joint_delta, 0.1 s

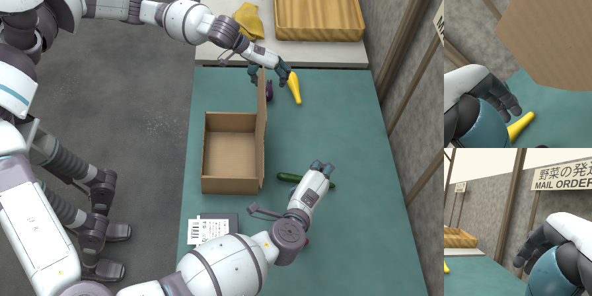R joints 96 57 -89 89 -11 26 107, 803 -170 198, 14 68 -72, 63 50 59, 51, tips 21 22 153, 30 93 155, 6 93 155. L joints 46 50 -28 116 27 -64 34, 728 287 102, 24 4 -97, -96 14 -23, 64, tips 21 -16 153, 30 -100 155, 6 -101 154. Torso joints 472. Base. Camera 587 -774 1168, -1 58 -81, 100 3 0

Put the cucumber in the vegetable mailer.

R566431423419419590520501t500500500i500501500 L495501494501482497497501t500500500i500500500m500500500 B500500500
